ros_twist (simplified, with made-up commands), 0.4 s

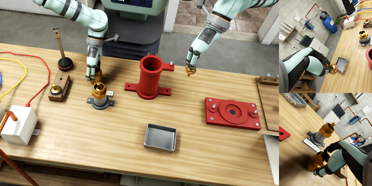R 446 -90 58, 0 0 -100, 99 -12 0, 60, tips 13 3 105, 18 75 106, 3 76 105. L 551 253 302, 0 0 -100, -88 48 0, 6, tips 13 -29 104, 18 -49 105, 3 -47 105. Base. Camera 1055 132 803, -59 -3 -81, -14 99 7

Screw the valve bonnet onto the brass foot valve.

right_twist: {linear: {x: 0.000, y: 0.001, z: -0.013}, angular: {x: 0.00, y: 0.00, z: 0.00}}
right_gripper: {position: 0.053}
right_thumb: {thumb_x: 0.000, thumb_y: 0.009, thumb_z: 0.000}
right_index: {index_x: 0.000, index_y: -0.003, index_z: 0.000}
right_middle: {middle_x: 0.000, middle_y: -0.002, middle_z: 0.000}
left_twist: {linear: {x: 0.000, y: 0.000, z: 0.000}, angular: {x: 0.00, y: 0.00, z: 0.00}}
left_gripper: {position: 0.000}
left_thumb: {thumb_x: 0.000, thumb_y: 0.000, thumb_z: 0.000}
left_index: {index_x: 0.000, index_y: 0.000, index_z: 0.000}
left_middle: {middle_x: 0.000, middle_y: 0.000, middle_z: 0.000}
cmd_vel: {linear: {x: 0.000, y: 0.000}, angular: {z: 0.000}}
